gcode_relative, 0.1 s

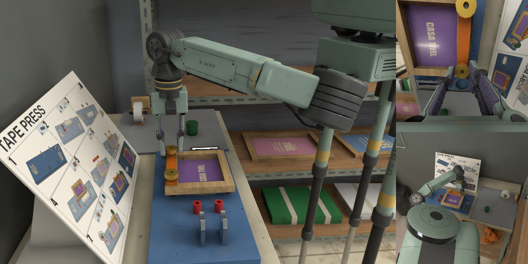R 686 -38 945, 0 0 -100, 98 -22 0, 30. Base. Camera 864 662 1311, -31 -86 -42, -94 34 0

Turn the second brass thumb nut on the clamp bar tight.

G91 G1 X0.0 Y0.0 Z0.0 A-0.4 B-0.3 C-12.0 S20.3
